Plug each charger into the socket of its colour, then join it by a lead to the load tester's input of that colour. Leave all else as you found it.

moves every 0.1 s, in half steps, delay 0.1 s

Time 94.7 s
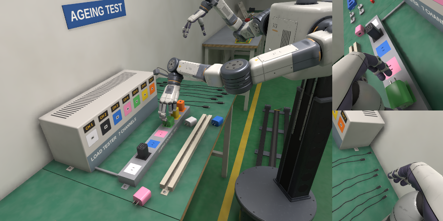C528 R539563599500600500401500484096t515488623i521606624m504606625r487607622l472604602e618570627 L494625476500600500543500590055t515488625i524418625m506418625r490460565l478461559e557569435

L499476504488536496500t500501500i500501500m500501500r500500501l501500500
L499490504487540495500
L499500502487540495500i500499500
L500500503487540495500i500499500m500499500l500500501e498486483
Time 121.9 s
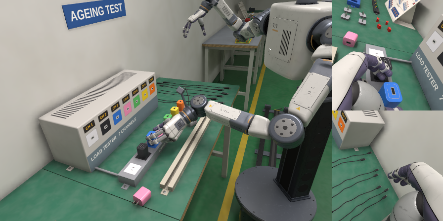C528 R539563599500600500401500484096t515488623i521606624m504606625r487607622l472604602e618570627 L479626439419554524528499596057t516489625i524418626m506417625r490459560l479461555e589604400

L495476503490500467500l500500502
L496478502490500467500t500499500
L496478502491500470500r500500502l500500502
L497482500491500475500r500500501
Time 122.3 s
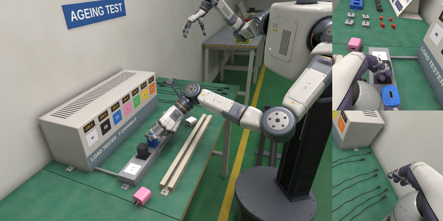C528 R539563599500600500401500484096t515488623i521606624m504606625r487607622l472604602e618570627 L479623439433571520528499596055t515488625i524418626m506418625r490460565l478461557e582598401

L497486500495500481500l500500502
hold
L500498500498500496500
Ll501500501
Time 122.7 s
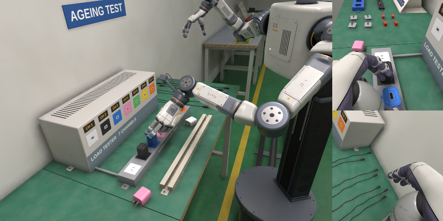C528 R539563599500600500401500484096t515488623i521606624m504606625r487607622l472604602e618570627 L479621440441579518528499596055t515488625i524418626m506418625r490460566l478461559e578595404

hold
L500500500
L499500502500500497500t500488500i500512500m500512500
L499500502497500490500
L496498502495500481500t500489500i500512500m500512500
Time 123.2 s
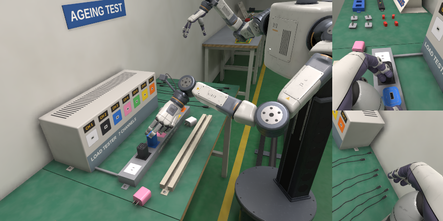C528 R539563599500600500401500484096t515488623i521606624m504606625r487607622l472604602e618570627 L479621440442580517528499596044t515483625i524423626m506424625r490460566l479461560e578595404

L496498502493500474500t500489500i500513500m500512500
L496498505491500470500t500490500i500512500m500512500
L495500503491500470500t500489499i500507499m500507500
L493500505491500470500t500495500i500505500m500505500e463464532
